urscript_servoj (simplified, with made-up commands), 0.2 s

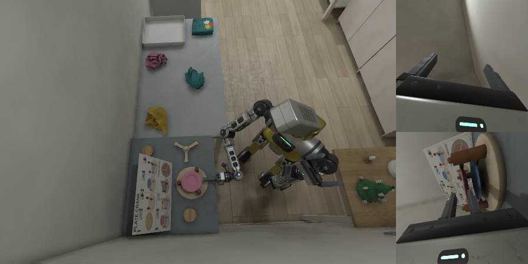R joints 38 17 -67 90 -46 -97 -1, 553 -166 943, 81 -58 -4, -3 2 -100, 26. L joints 36 -14 -23 138 34 26 129, 222 179 1440, -19 31 93, 19 94 -28, 110. Torso joints 430. Base. Camera 691 -27 2233, -23 -30 -93, -75 66 -3
right: servoj([0.6683, 0.3011, -1.1745, 1.5654, -0.8087, -1.6959, -0.0172])
right: rq_move(195)
left: servoj([0.6276, -0.2378, -0.3992, 2.4133, 0.5920, 0.4576, 2.2585])
left: rq_move(0)
set_torso([0.430])
set_base([0.000, 0.000, 0.0000])

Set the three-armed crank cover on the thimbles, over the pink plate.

right: servoj([0.6694, 0.3111, -1.1740, 1.6557, -0.8052, -1.7442, -0.0944])
